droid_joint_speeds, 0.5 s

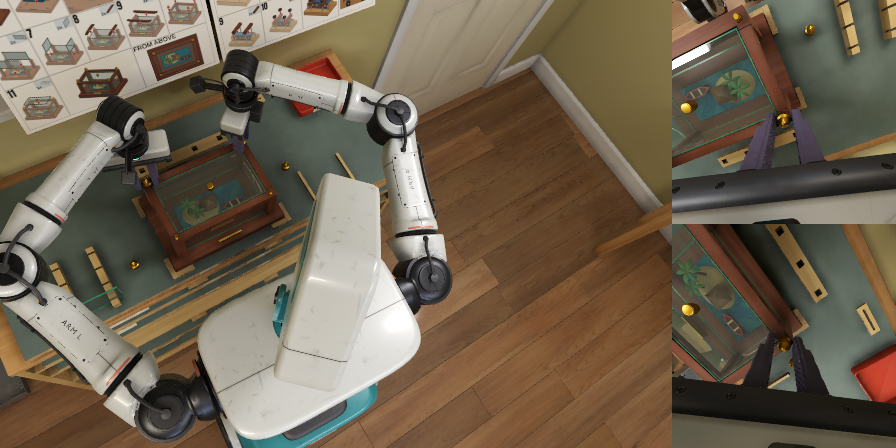R joints 102 19 -94 74 -79 93 5, 534 -96 168, 0 0 -100, 76 -65 0, 26. L joints 103 27 -96 83 -79 92 -136, 517 133 168, 0 0 -100, 18 98 0, 25. Torso joints 385. Base. Camera -20 146 1237, 24 -30 -92, -45 -87 17

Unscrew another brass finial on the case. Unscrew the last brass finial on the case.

[0.00, 0.00, 0.00, 0.00, 0.00, 0.00, 0.00, 1.00, 0.00, 0.00, 0.00, 0.00, 0.00, 0.00, 0.00, 1.00, 0.000, 0.000, 0.000, 0.000]
